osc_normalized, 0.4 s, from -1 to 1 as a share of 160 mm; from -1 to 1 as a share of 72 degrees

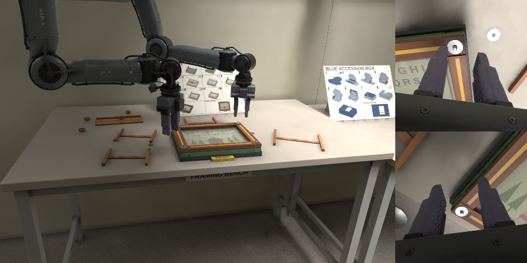R 296 -25 97, 0 0 -100, 21 98 0, 42. L 491 261 91, 0 0 -100, 98 22 0, 34. Base. Camera 680 -946 485, -28 89 -37, 95 31 3

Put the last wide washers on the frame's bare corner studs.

[-0.389, 0.166, 0.002, -0.001, -0.004, -0.406, 0.11, 0.209, 0.103, 0.029, 0.000, 0.000, -0.119, 0.06, 0.000, 0.000, 0.000]
